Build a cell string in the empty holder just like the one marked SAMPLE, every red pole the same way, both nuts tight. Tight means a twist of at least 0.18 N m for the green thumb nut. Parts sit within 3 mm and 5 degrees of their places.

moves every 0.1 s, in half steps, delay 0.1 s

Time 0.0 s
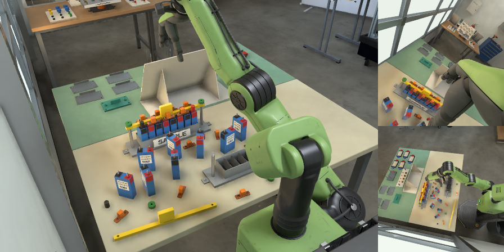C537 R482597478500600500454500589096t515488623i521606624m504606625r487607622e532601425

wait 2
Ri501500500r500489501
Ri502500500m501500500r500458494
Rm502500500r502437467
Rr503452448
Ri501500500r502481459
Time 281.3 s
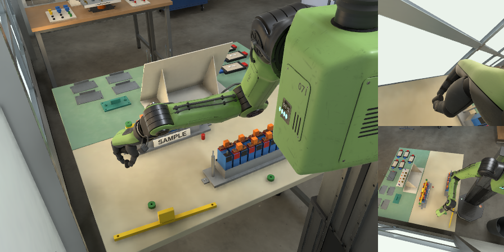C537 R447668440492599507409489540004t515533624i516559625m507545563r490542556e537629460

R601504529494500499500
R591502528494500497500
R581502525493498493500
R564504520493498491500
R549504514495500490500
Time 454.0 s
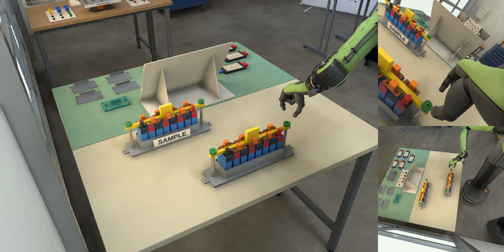C537 R582668498498600505436495576020t515522624i515572625m506543574r490540566e654583508

R498520498495462492500
R498522498497462492500
R496524500495462494500
R498530500494464499500
R500538502496476502500
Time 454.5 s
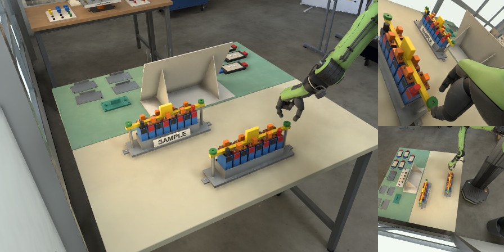C537 R581674498503600501413502549020t515522624i515572625m506543574r490540566e651576511

R500540500496488504500
R500526498498494504500
hold
R496500498
hold
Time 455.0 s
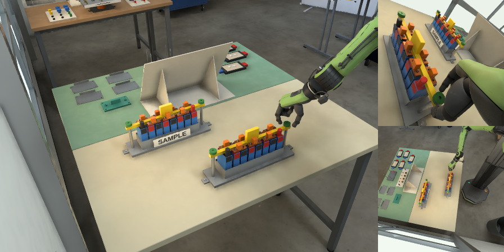C537 R581680498501600500408501540020t515522624i515572625m506543574r490540566e657584507

Rt500503500i500497500
R500500500t500504500i500496500
Rt500504500i500496500
Rt500504500i500496500
Ri500496500
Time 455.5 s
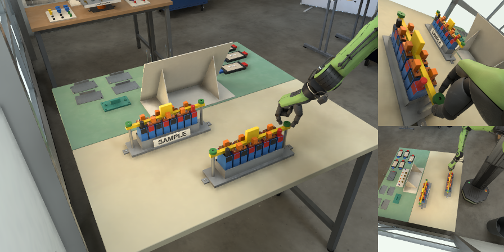C537 R581680498501600500409501540014t516526624i515568625m506543574r490540566e657585507

Rt500501500i500496500
Rt500499500i500495500
Ri500495500
R500500498500502500500t500501500i500499500
R500500498500516500500t501516496i502486495m500501499r500500499
R500500498500530500500t503530490i505473488m501500497r500500497
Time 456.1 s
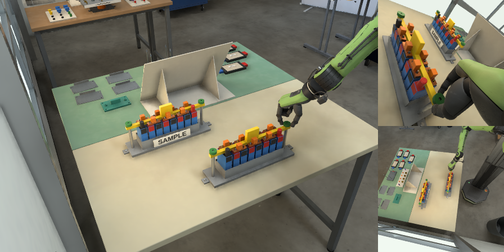C537 R581680498501600500409501541012t515526624i516563626m506543574r490540566e657585507

R500500498500536502500t505538483i507465481
R500500500500538500500m500500497r500500497
R500500500500538500500t508538483i507465481m500500497r500500497
R500498502500534500500t510537483m500500497
R500498502500522500500t512537483m500500497r500501497
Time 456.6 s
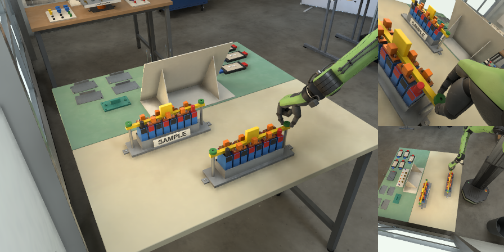C537 R580680497500600500426500567008t509530624i516561625m506543570r490540561e659593502

hold
Rt514538483m500500497r500501497
hold
R502500500500504500500t515538482i505466482m500500497r500501498
R502498502500516500500
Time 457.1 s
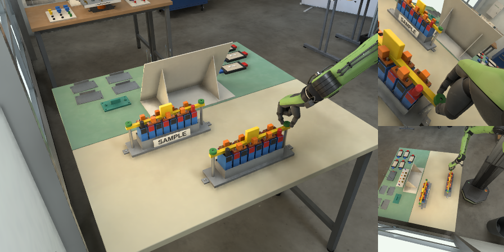C537 R580680497499600500433500574008t508530624i517561625m507543565r490541557e660596500

R502498502502528500500
R502498500502522500500t515538482m500502499r500501499
hold
R502498500500502500500
Rt515538481
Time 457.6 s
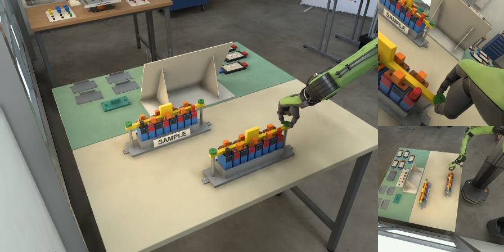C537 R580680498500600500444500583009t511529624i517561625m507545563r490543555e659600497

R500498500500502500500
R500498500500516500500
R500498498500530500500
R500498498500536500500
R500498500500536500500
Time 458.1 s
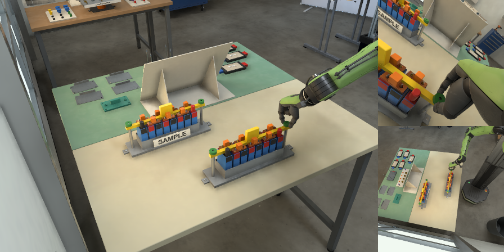C537 R581680498500600500453500588009t513529624i517562625m507545563r490543555e659603495

R500498500500524500500t514538481i506466482
hold
hold
hold
Ri507467483
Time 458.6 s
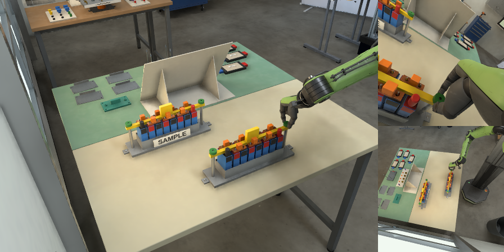C537 R581680498500600500468500595009t515529624i515562625m507545563r490543555e657607492

hold
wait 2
R500498498500518500500
R502498498500530500500
R502498498500524500500
hold
